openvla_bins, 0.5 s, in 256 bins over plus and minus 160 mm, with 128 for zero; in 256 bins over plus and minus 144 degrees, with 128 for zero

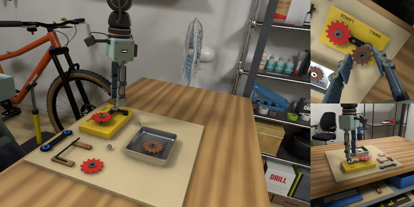R -118 -22 695, -10 91 40, -42 -41 81, 50. Base. Camera 372, 10 -91 -41

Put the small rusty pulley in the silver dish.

184 166 70 128 128 128 69 128 128 128
